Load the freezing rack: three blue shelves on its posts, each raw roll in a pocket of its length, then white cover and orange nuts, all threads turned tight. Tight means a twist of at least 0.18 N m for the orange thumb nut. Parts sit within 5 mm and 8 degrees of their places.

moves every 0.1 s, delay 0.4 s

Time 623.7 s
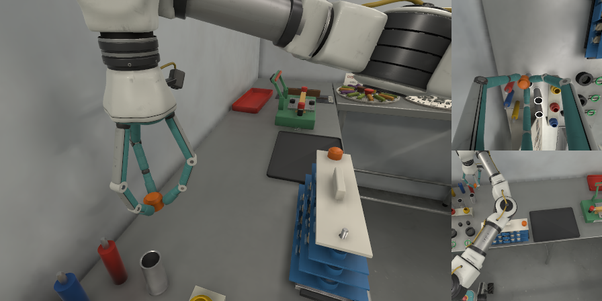C531 R473563316497600500563502422023t500478699i510506697m483510699e560513330

R522497494500475500500
R521497495500475500500i498498499m510486495
R521497494500476500500
R521496494500476500500
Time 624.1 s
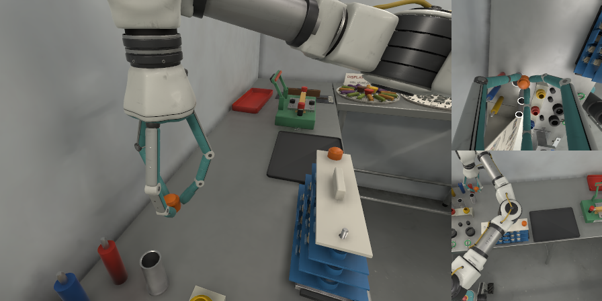C531 R480563315497600499582501443023t500478699i510506697m483510699e565513334

R521497494500475500500
R522497495500475500500e518493508
R522497495500475499500e520492508
R522496495500476499500
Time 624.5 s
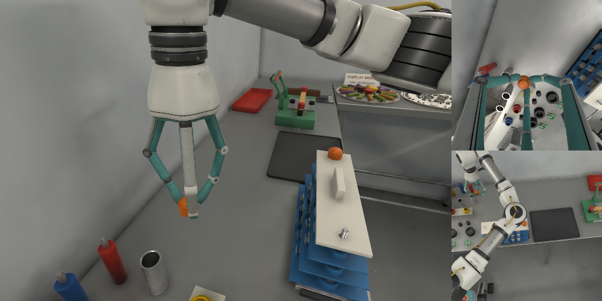C531 R487562313498600498595502469024t500478699i511506697m483510699e571514337

R521497494500476500500
R521498494500476500500i498497499m512486495
R521498494500475500500
R522497494500475499500t500512497m512485494
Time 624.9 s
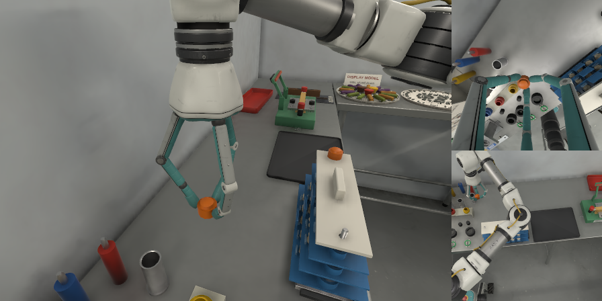C531 R494561312498600498600502497024t500478699i511506697m483510699e577513339

R521497494500475499500i498497499
R521497494500476500500
R521497494500476500500
R522497494500476500500
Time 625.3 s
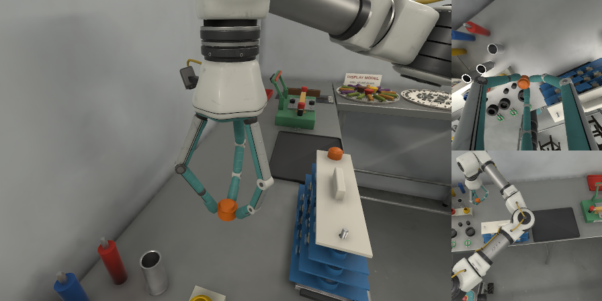C531 R501561311499600497597502526024t500478699i511506697m483510699e582512342

R522497494500475499500
R521498494499475499500
R521498494499475500500
R521498495500476500500
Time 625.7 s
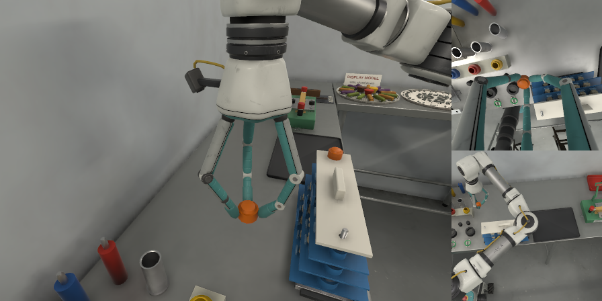C531 R508560309500600497586502552024t500478699i511506697m483510699e587513343

R522498495500476500500
R522497494500475500500
R521498494500475500500
R521498494500475500500
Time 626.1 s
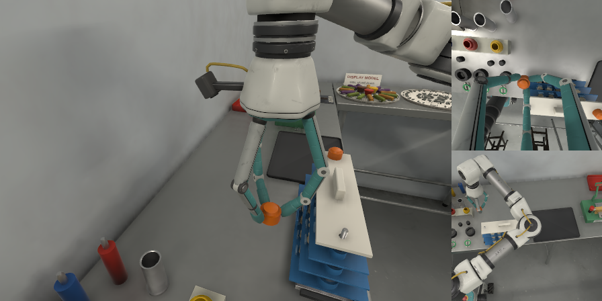C531 R515560308501600497567502574024t500478699i511506697m483510699e591513345

R521498494500476499500e518498503
R521498494500476499500
R522498494500476500500
R524499493500475500500
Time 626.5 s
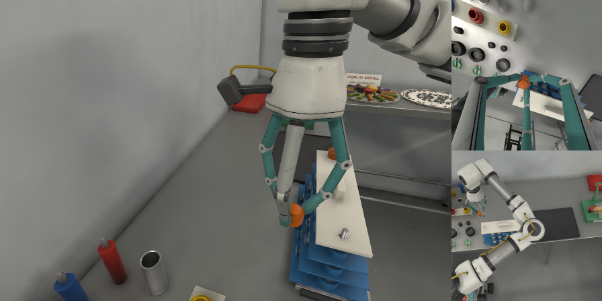C531 R523560307501600497543502590024t500478699i511506697m483510699e597514346

R529499493500477500500
R533500492500480500500
R529502493500486500500
R521505494
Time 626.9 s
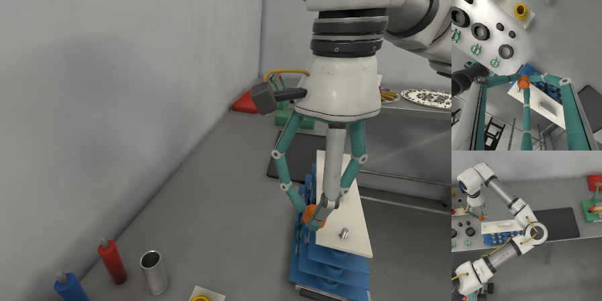C531 R530560306502600498517502599024t500478699i511506697m483510699e602513347

R511504496
hold
R502500498
hold
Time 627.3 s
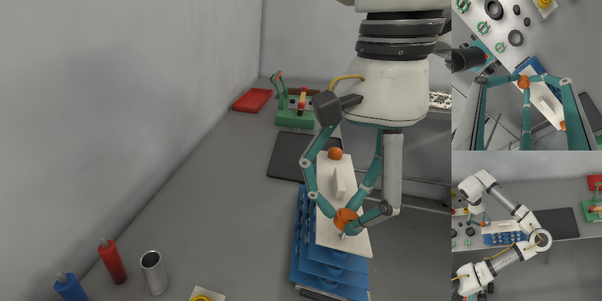C531 R540560304502600499495501600024t500478699i511506697m483510699e610514348

hold
hold
hold
R499499499
R498500500
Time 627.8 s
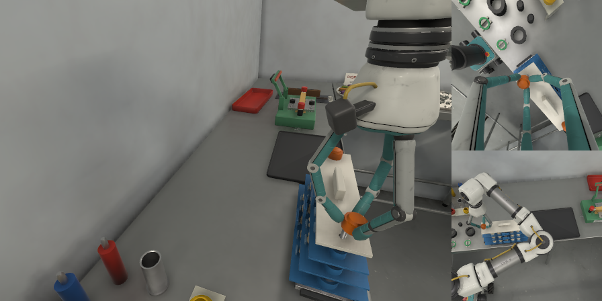C531 R542561304502600498493502600024t500478699i511506697m483510699e612515348

R497501501
R497502502
R498503501
R499503500
R500504499t499512496i499497499
R500504498
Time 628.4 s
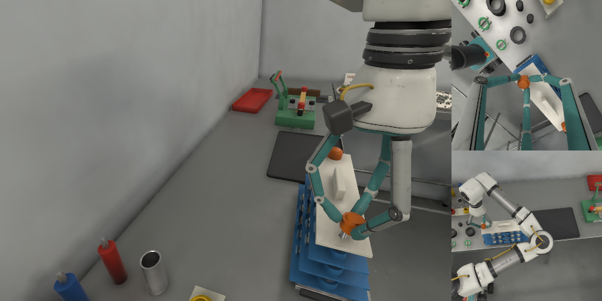C531 R541562304503600498494502600024t500478699i511506697m483510699e612515348

R500505498
R500505498
R501505499
R501504499
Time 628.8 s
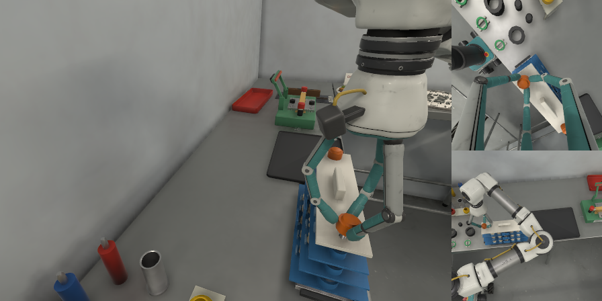C531 R540563305503600498494502600024t500478699i511506697m483510699e612515348

R501504499
R500504498
hold
hold
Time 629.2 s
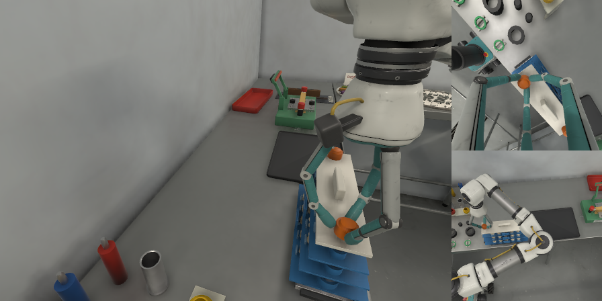C531 R540565304503600498494502600024t500478698i512505697m483510699e612516348

Rt499512497i497498499m511486495
hold
hold
R500501498501522500500t499519494i488493495m520480491
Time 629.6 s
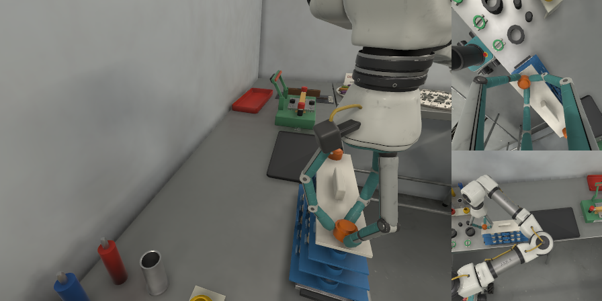C531 R540567305503600499494502600024t500478698i512505697m483510699e613516348

R500501498501545499500t499522493i484491493m523478489
R500500498502563499500m523477488e504497500
R500500498502569499500t499522493m522477489
R500500498502570500500t499521493
R499500498502570500500
R498500497502570500500
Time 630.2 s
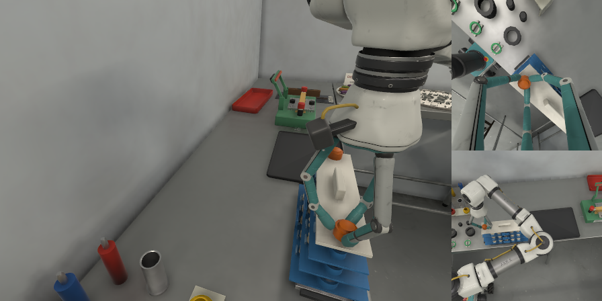C531 R540567305503600499513501599023t500479698i511505697m484511699e613516348

R498500497502571499500
R497500497502571499500e502498500
R497500498502571500500t499518494i483490493m522473488
R496500498502571500500
